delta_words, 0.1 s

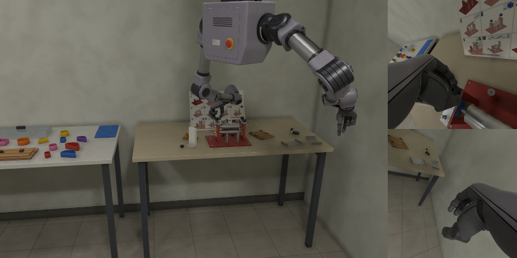R 680 510 1388, 0 100 0, 55 0 84, 36, tips 15 21 125, 23 72 126, 5 72 125, -11 40 66, -27 38 59. L 157 658 2050, 0 100 -1, 87 0 -49, 22, tips 15 -29 124, 22 -65 125, 5 -65 125, -11 -40 66, -27 -38 59. Base. Camera 822, 0 34 94, 100 0 0

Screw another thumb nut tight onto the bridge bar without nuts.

R right 0t500500500i500500500m500500500r500500500l500500500 L right 0 cw 16 close 18t501485495i499507498m500506497r500500498l500500498
